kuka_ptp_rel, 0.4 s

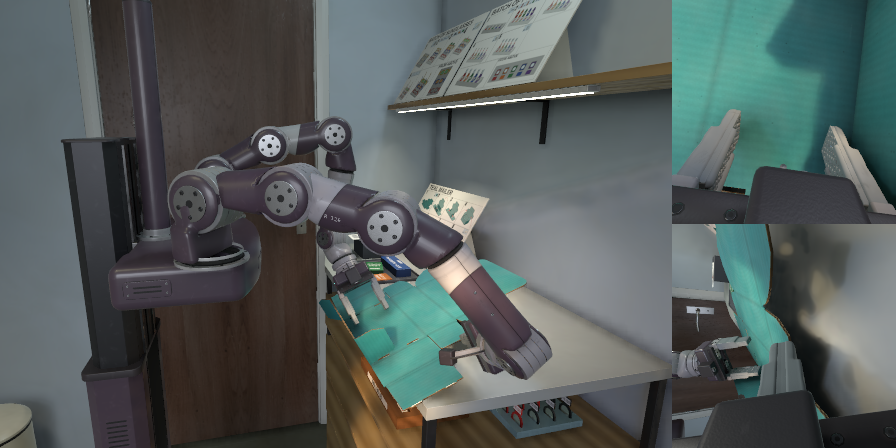R joints 30 84 6 49 -119 -85 105, 547 -243 956, 16 91 -38, 32 -41 -85, 0. L joints -8 61 8 121 -43 -46 -46, 424 23 907, 34 -55 -77, -92 -3 -38, 75. Torso joints 824. Base. Camera 115 -953 1363, 21 95 -22, 98 -22 0

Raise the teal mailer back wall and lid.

R: PTP_REL {A1 -3.42, A2 4.10, A3 -10.46, A4 12.05, A5 2.31, A6 4.06, A7 -5.35}
L: PTP_REL {A1 -0.13, A2 1.44, A3 -2.57, A4 1.45, A5 0.35, A6 -0.26, A7 -0.32}
